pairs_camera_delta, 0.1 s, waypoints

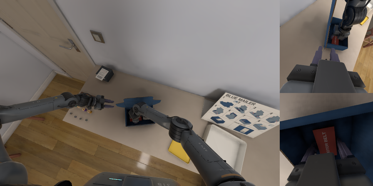R -37 224 936, 0 37 93, -10 -93 36, 70. L -213 87 785, 73 21 65, 10 91 -40, 29. Base. Head 5 69. Camera 1840, 0 -36 -93

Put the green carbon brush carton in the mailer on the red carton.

R: position x=+3 y=-18 z=-48 rotation rx=+0.3 ry=-0.2 rz=+0.0 | L: position x=+0 y=+0 z=+0 rotation rx=-0.6 ry=-0.4 rz=-0.5 | base forward=+0 left=+0 turn_left=+0.0 | head pan=+0.2 tilt=+0.0
